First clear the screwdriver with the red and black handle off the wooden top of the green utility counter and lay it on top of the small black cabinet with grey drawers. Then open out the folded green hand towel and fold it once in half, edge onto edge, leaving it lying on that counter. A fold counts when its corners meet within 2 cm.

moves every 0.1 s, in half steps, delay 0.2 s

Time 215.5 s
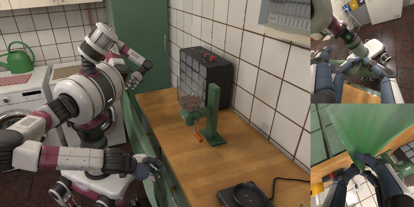C530 R492672416562566541480463590000t500496645i523494643m500513649r477494643e381607381 L439672612437543436456547576002t500511644i523422645m500491646r477422645e414597647

hold
R510500502 L510500502502500496500e507492499
R521500503499500502500 L518498504506500492500e512482497
R531500505 L528496506509500489500e516474494
R536498508 L536496508510500487500e513478495
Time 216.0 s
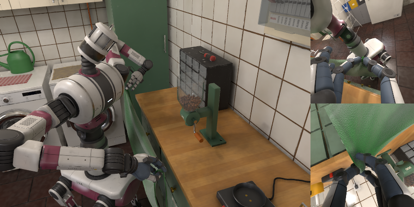C530 R494672417562567541480463591000t500496645i523494643m500513649r477494643e383606382 L441671612438546437457547577002t500511644i523422645m500491646r477422645e415596647

R543498507497500501500 L541496508514498484500t500494498m500511495
R547496508 L544496509515498482500m500510495
R547496508497500501500 L544496509515498482500t500493498m500512495
R549496509497500501500 L547496508515498482500t500492497m500514494
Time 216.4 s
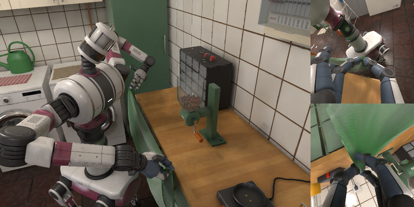C530 R502671418561568541480463591000t500496645i523494643m500513649r477494643e393604383 L450671614444558441461544581002t500511644i523422645m500491646r477422645e416592646

R549500509 L547496508513498482500t500491496m500517492
R551500508497500501500 L547498508513498482500t500489495i500501500m500519491r500501500e494514504
R551500508497500501500 L546500510513498482500t500490496m500517492e493518506
R552500511497500501500 L548500511512496479500t500495498m500511496e498512505
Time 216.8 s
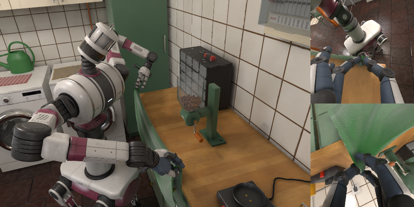C530 R513671420560569540480465591000t500496645i523494643m500513649r477494643e404603386 L460670616453571447466541585002t500510644i523422645m500491646r477422645e416593646

R550502510 L548502511509496480500m500510496
R549504509496502500500 L548504511508496482500m500511495
R548508511 L546506510508494482500m500510496
R550508512 L548506511507494481500r500499500
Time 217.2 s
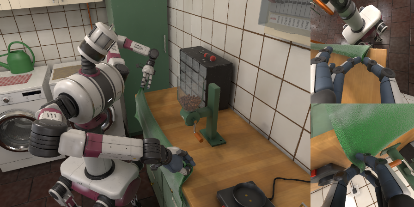C530 R523672422559571539480466592000t500496645i523494643m500513649r477494643e415604390 L470671618465580452469539587002t500511644i523423645m500490647r477423645e417595647

R548508511498500499500 L545508512505494480500t500493497m500512494
R548508511496502498500 L545510512505494480500t500495498m500510496
R550510512496502500500 L547510513505494480500t500494498m500511495
R550510512496502500500 L549510514504494482500t500495498m500510496
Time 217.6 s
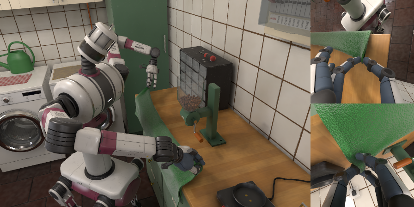C530 R534673425559571537481468593000t500496645i523494643m500513649r477494643e425606394 L480673620478586454471539587002t500511644i523423645m500490647r477422645e417598648

R550512512496502498500 L549512514504494482500i500499500
R550512512496502498500 L549512514505494480500
R550512512496502500500 L546512515503494479500
R547510513496502500500 L544512514504496482500
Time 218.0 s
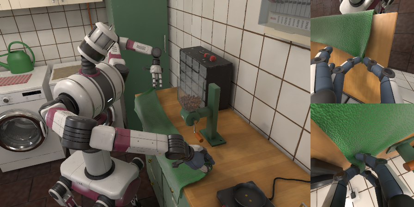C530 R544676427560572535482470594000t500496645i523494643m500513649r477494643e434609400 L491675623492589456473541587002t500511644i523422645m500490647r477422645e419601650

R547510513496502500500 L543512513503496484500
R545510512496502500500 L543510513503496484500
R543512511494502499500 L543512513503496484500
R543512511 L541512512503496484500
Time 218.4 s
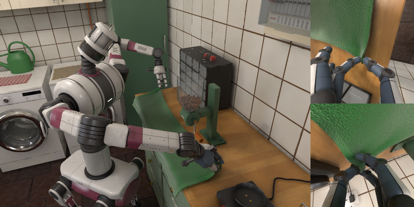C530 R554678430559574532483473595000t500496645i523494643m500513649r477494643e443612408 L500678626504590457475542587002t500511644i523422645m500490647r477422645e421604652

R535512510496500498500 L533510511501496487500
R527508508 L525506507501498489500
R514502502498502499500 L514504504501498494500
R506500501
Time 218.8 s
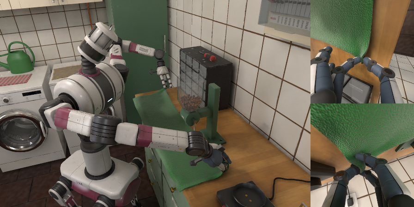C530 R562680432560574530482475595000t500496645i523494643m500513649r477494643e450617414 L508680628514590458477544587002t500511644i523422645m500490647r477422645e423607653

hold
hold
hold
hold
hold
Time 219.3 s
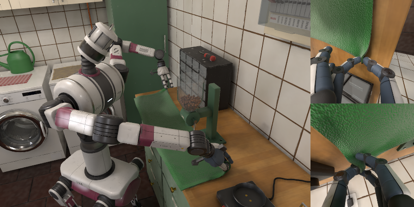C530 R562680432560574529483476596000t500496645i523494643m500513649r477494643e450617415 L508680628515590459477544587002t500511644i523422645m500490647r477422645e423607653

R504502502 L505502502504500500500
R507504503498498499500 L512504503508500502500
R511506505 L516506503510500502500
R514508504496500498500 L516508503511498501500
R514508504 L516508503513498501500
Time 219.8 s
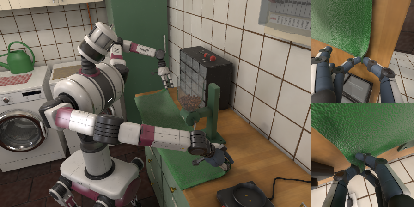C530 R564681432560574529482476596000t500496645i523494643m500513649r477494643e452619417 L510681628514592463477539589002t500511644i523422645m500490647r477422645e426606653

R514506504496500498500 L516508503513500501500
R515506505 L517508501513500501500
R514506504498500499500 L516508503513498501500
R513508506496500498500 L516508503511498501500
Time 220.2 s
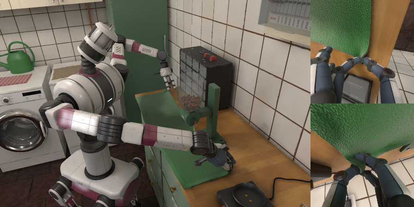C530 R567682433561574528482479596000t500496645i523494643m500513649r477494643e454621420 L514683629514595471476531592002t500511645i523422645m500491647r477422645e431604653

R513508506 L516508503511500501500
R512506503 L514508502510500502500
R510506502498500499500 L512506503508498502500
hold
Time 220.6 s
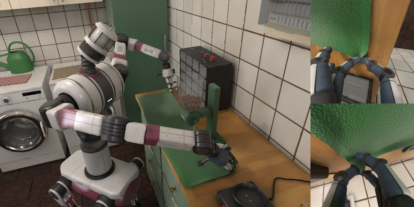C530 R569684434561575527482480596000t500496645i523494643m500513649r477494643e456622422 L517685630513597478475524594002t500511645i523422645m500491647r477422645e434603653

L504500502503500499500
Ri500501501 L502500501
hold
hold
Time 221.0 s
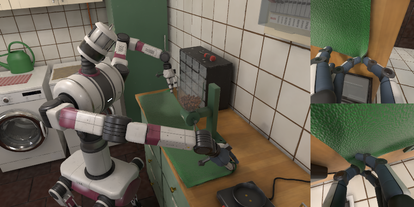C530 R570684434561575526482481596000t500496645i523493642m500513649r477494643e457624424 L518685630513597481475521594002t500511645i523422645m500491647r477422645e437602653

L501500503504500502500t500497498i500494497m500507497r500494497
L500500504507500503500t500501500i500486492m500500499r500484491
L500500504507500503500t500506500i500483490m500494500r500482489
L500500504507500503500t500505500i500481487m500496500
L499500502507500503500t500509500m500491500r500489491
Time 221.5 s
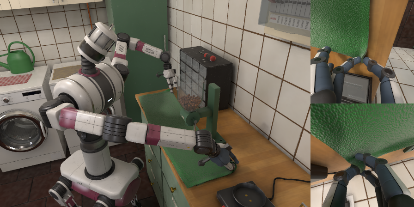C530 R570684434561575526482481596000t500496645i523493642m500513649r477494643e457623424 L518685630512598484475519595003t500511645i523416643m500490647r477416642e437601652

L499500502508500502500t500504500m500496500r500492494
L501498503508500502500t500507500m500493500
L501498503507500503500t500504500m500496500
L499498502507500503500t500507500m500494500
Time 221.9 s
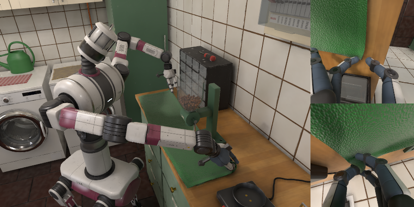C530 R570684434561575526482481597000t500496645i523493642m500513649r477494643e457623424 L518685631510599489474513596017t500518645i523399630m500483646r477400631e439600652

L499498502508500502500t500504500m500496500
L499498502t500505500m500495500
L498498504
L492488503
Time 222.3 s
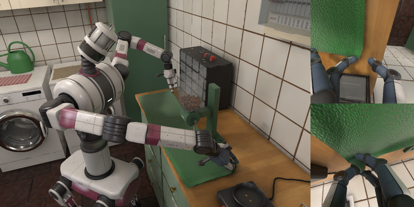C530 R570684434561575526482481597000t500496645i523493642m500513649r477494643e457623424 L517684632508600495474507596029t500524645i523398630m500477646r477397629e440598651

L485478500
L471476491
L457484484
L448496479
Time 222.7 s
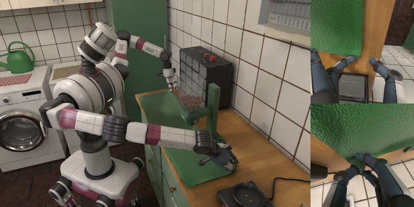C530 R570684434561575526482481597000t500496645i523494642m500513649r477494643e457623424 L515681632508600495474507596034t500527645i523398630m500475647r477397629e436596651

L449506477
L460518482
L472524489
L483524494
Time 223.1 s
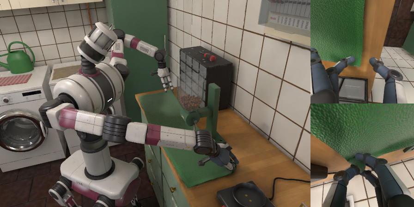C530 R570684434561575526482481596000t500496645i523493642m500513649r477494643e457623424 L504681628509600496474507596035t500527645i523398630m500474647r477397629e427594649

L490520498
L496512498
hold
hold
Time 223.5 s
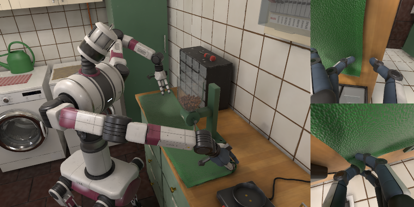C530 R570684434561575526482481597000t500496645i523493642m500513649r477494643e457623424 L501685627509600495474507596035t500527645i523398630m500474647r477397629e427594649

L500500500
hold
L500502500
L500504500
hold
L503504499
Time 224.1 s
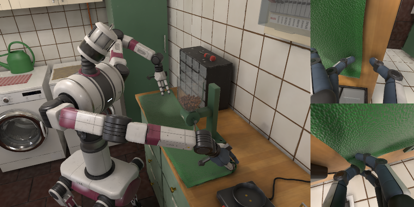C530 R570684434561575526482481597000t500496645i523493642m500513649r477494643e457623424 L501686627508600495474507596035t500527645i523398630m500474646r477397629e427594649

L504502500
L508502502
L512502503
L514502502
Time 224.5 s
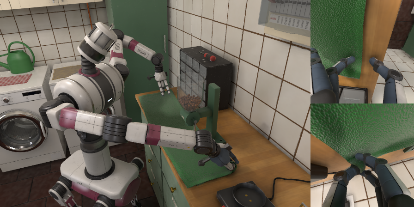C530 R570684434561575526482481597000t500496645i523493642m500513649r477494643e457623424 L502686627508600495474507596034t500527645i523398630m500475646r477397629e428594649

L514500502
L516502503
L518502504m500500501
L518502504
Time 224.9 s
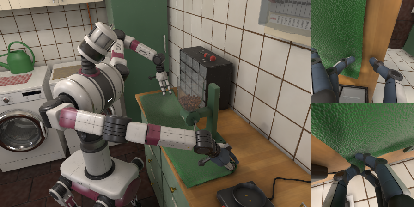C530 R570684434561575526482481597000t500496645i523494642m500513649r477494643e457623424 L504686628508600495474507596035t500527645i523398630m500475646r477397629e430595650

L516500503
L516500503
L516502503
L514502504
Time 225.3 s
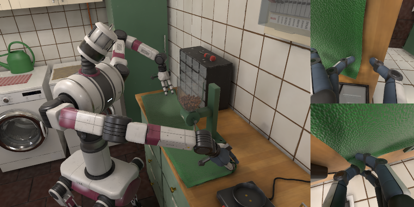C530 R570684434561575526482481597000t500496645i523494643m500513649r477494643e457623424 L507686628508600495474507596035t500527645i523398630m500474647r477397629e432596650

L512502503
L510502502
hold
Lm500501499
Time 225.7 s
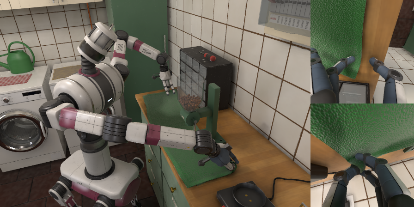C530 R570684434561575526482481597000t500496645i523494643m500513649r477494643e457623424 L510687629508600495474507596035t500527645i523398630m500474647r477397629e435597651

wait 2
L495486498
L483472494500500504500
L459474488497500512500
L438486482494500517500
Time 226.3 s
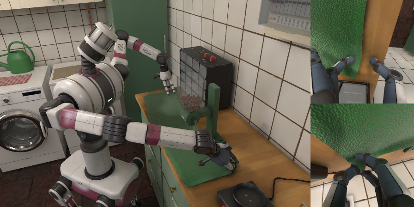C530 R570684434561575526482481597000t500496645i523493642m500513649r477494643e457623424 L509685629508600495474507596035t500527645i523398630m500474646r477397629e433596650

L425494481493500521500
L423500480492500523500
L439510483492500518500
L459520488495500511500
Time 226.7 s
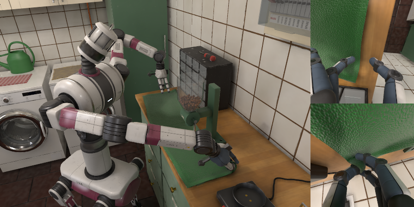C530 R570684434561575526482481597000t500496645i523494643m500513649r477494643e457623424 L496682625496600491473507596034t500527645i523398630m500475646r477397629e427593648

L475524493
L485522495498500504500
L485512495498502504500
L480504495499502506500
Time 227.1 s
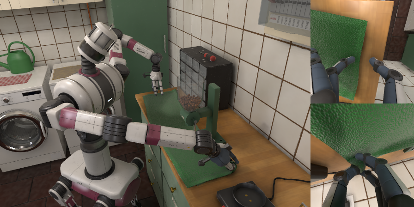C530 R570684434561575526482481597000t500496645i523493642m500513649r477494643e457623424 L487686623489599488473508596034t500527645i523398630m500475646r477397629e425593648

L475500493498500508500
L473502492498500510500m500499501
L471502491498500510500
L469500490498502510500
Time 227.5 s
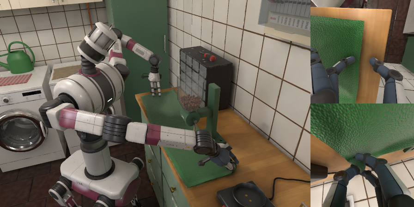C530 R570684434561575526482481597000t500496645i523494643m500513649r477494643e457623424 L483686622485598487473508596034t500527645i523398630m500475646r477397629e424592647

L469500490498502510500
L471502491498500510500
L473502492498500508500
L477498494497500507500t500505500m500496500
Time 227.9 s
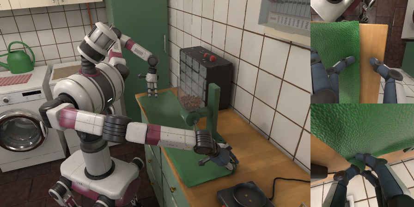C530 R570684434561575526482481597000t500496645i523494643m500513649r477494643e457623424 L476687620478596486473508596035t500527645i523398630m500474647r477397629e423590646

L490482498t500508500m500491500
L508468502500500500500t500504500m500494500
L532466508503500493500t500510500m500489499
L555474514506500487500t500514500m500488499
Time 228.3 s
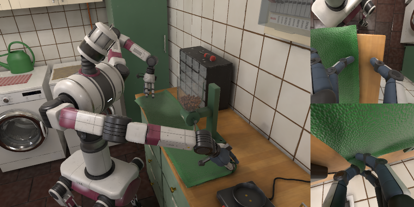C530 R570684434561575526482481597000t500496645i523493643m500513649r477494643e457623424 L472684619474595484473509596044t500531645i523398630m500469647r477397629e420589645

L574486521507500481500m500490500
L584492523508498477500m500494500
L584494523509498476500t500504500
L580496521508498477500
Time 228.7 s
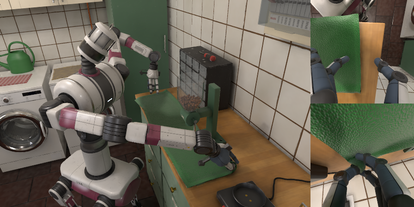C530 R570684434561575526482481597000t500496645i523493642m500513649r477494643e457623424 L483680622482598487473508596065t500542645i523398630m500459646r477397629e423590646

L564496518507498481500
L547498513505498485500
L523498506
L508500502
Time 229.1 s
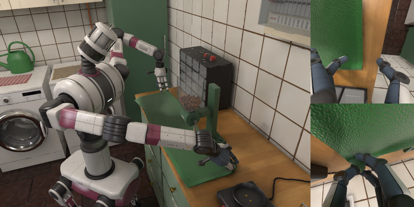C530 R570684434561575526482481597000t500496645i523493642m500513649r477494643e457623424 L500678627499600493473507596071t500545645i523398630m500456646r477397629e429592648

hold
hold
L506504496497502497500t500496500m500504500
L514510493492502494500t500495500m500505500
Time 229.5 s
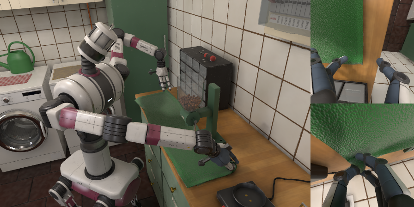C530 R570684434561575526482481597000t500496645i523494643m500513649r477494643e457623424 L502678627501600493473507596071t500545645i523398630m500456646r477397629e429593649

L520514489488500492500m500505500
L523516488486500492500t500495500m500505500
L523518488488500492500m500505500
L518520489490500493500m500502500
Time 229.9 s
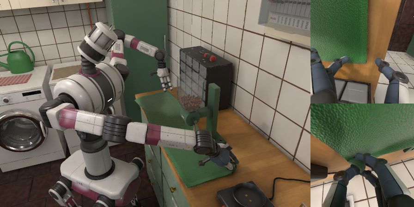C530 R570684434561575526482481597000t500496645i523494643m500513649r477494643e457623424 L505680625505599487474514595063t500541645i523398630m500461646r477397629e429595650

L511520490t500495499m500507499r500501501
L505518494496500498500t500496500m500503500r500500499
L502512495t500497500m500504500r500501500
L502504496495500498500t500493500i500502502m500509499r500502502
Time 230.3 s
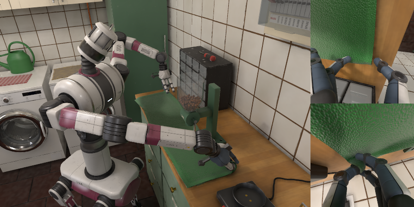C530 R570684434561575526482481597000t500496645i523494643m500513649r477494643e457623424 L509685623509598481474521594052t500537645i523398630m500467646r477398630e431599652

L502500496492500498500t500499500i500500499m500501500r500498498
L502500496492500498500t500494499i500501500m500509499r500497498
L502500496494500499500t500488497i500503502m500515496r500501500
L502500496495500498500i500506505m500516496r500506504
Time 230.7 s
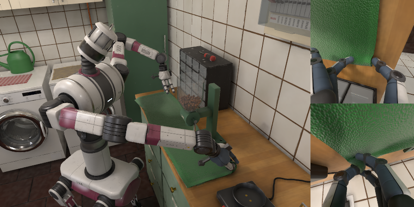C530 R570684434561575526482481597000t500496645i523494643m500513649r477494643e457623424 L509685622510597477475525593044t500533645i523400631m500471646r477401632e431600652

L502500496495500498500t500487498i500506504m500516496r500506505
L502500496494500499500t500488498i500504503m500513497r500507505
L502500496492500498500t500489498i500503502m500511497r500507504
L501502498492500498500t500490498i500505503m500509498r500507504
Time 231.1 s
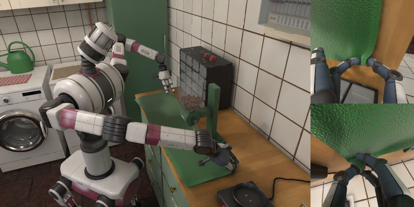C530 R570684434561575526482481597000t500496645i523494643m500513649r477494643e457623424 L509685621512595472475530592011t500520642i523408638m500491641r477406636e430602652

L499502502495500498500t500493499i500504503m500505499r500507504
L498500504495500498500t500494499i500504502m500505499r500507504
L499500506494500499500t500493499i500503502m500506499r500507504
L499502506494500499500t500493498i500501500m500508498r500507504
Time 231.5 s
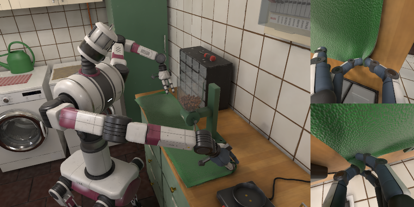C530 R570684434561575526482481597000t500496645i523494643m500513649r477494643e457623424 L509685621513594467476535590002t500514642i523412641m500494641r477415641e428604653

L499502506t500491498i500502501m500509497
L499500506496500498500t500490497m500511496
L499502506496500498500i500503502
L497502507496500498500t500489496m500512495
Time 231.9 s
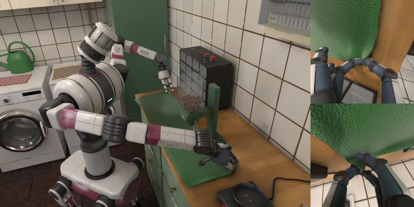C530 R570684434561575526482481597000t500496645i523494643m500513649r477494643e457623424 L509685622514592464476538589001t500513643i523415642m500495643r477421645e427605653

L498502505
L500502504497500501500m500513494
Lt500489495i500499499
L502502501500500500500
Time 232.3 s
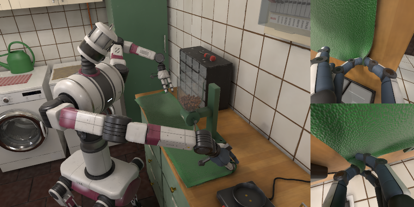C530 R570684434561575526482481597000t500496645i523494643m500513649r477494643e457623424 L509686624514591462476541588001t500513644i523417644m500494643r477422645e426607653

Li500499499
Li500502501
L500500500i500503501
hold
Li500502501
Li500503501
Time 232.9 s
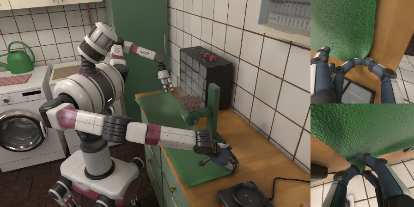C530 R570684434561575526482481597000t500496645i523494643m500513649r477494643e457623424 L509686624514591462476541588001t500513644i523420644m500494643r477422645e426607653

hold
L502498501502500501500
L505496502506500501500
L508496502508500502500
L508494502508500502500
L507496503508500502500
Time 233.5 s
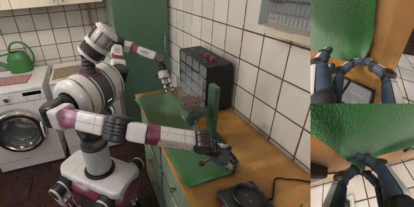C530 R570684434561575526482481597000t500496645i523494643m500513649r477494643e457623424 L509685624514593465476537590001t500513644i523423645m500494643r477422645e427606653

L507496503508500502500
L508498502510500502500
L510500502511500501500
L510502502509500500500
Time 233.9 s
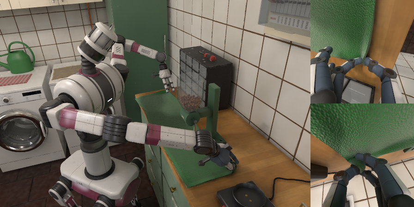C530 R570684434561575526482481597000t500496645i523494643m500513649r477494643e457623424 L511684625513595470476532591001t500513644i523423645m500494643r477422645e428604653

L509502504508498502500
L509500504508498502500
L509500504510500502500
L507502503510500502500
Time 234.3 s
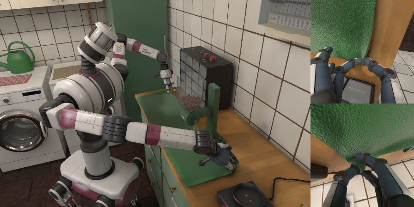C530 R570684434561575526482481597000t500496645i523494643m500513649r477494643e457623424 L513685626512597477474525593001t500513644i523423645m500494643r477422645e432602652

L507502503508500502500
L507502503508500502500
L509502504511500501500
L510502502511500501500
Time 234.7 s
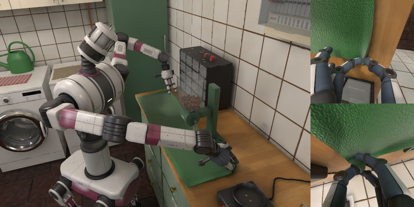C530 R570684434561575526482481597000t500496645i523494643m500513649r477494643e457623424 L514685627511598483474520595001t500513644i523423645m500494643r477422645e434601652

L509500504508500502500
L507500503506500501500
L505502502506500501500
L504502502
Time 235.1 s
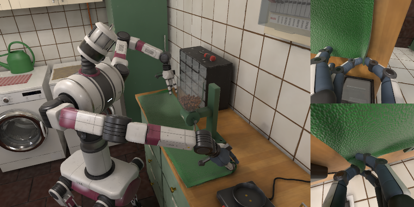C530 R570684434561575526482481597000t500496645i523494643m500513649r477494643e457623424 L516685628510599490474513596001t500513644i523423645m500494643r477422645e438599652

hold
hold
hold
L500498500496500500500
L500498500490500498500
